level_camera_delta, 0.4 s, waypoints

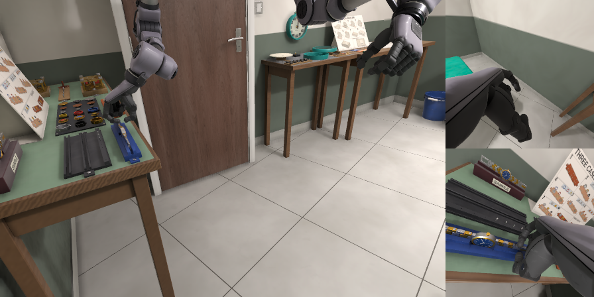R -341 302 783, -3 100 -2, -99 -4 -13, 2, tips 16 34 108, 22 58 108, 5 43 74, -11 40 66, -27 38 59. L 302 141 585, -63 77 8, 3 -7 100, 32, tips 15 -14 109, 24 -79 111, 5 -43 74, -11 -40 66, -27 -38 59. Base. Camera 1197, -3 47 88, 100 6 0

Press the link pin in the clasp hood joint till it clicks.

R480490495501500499502t500500500i500504504m500500500r500500500l500500500 L500500501500500500501t500500500i500500500m500500500r500500500l500500500 B500500500
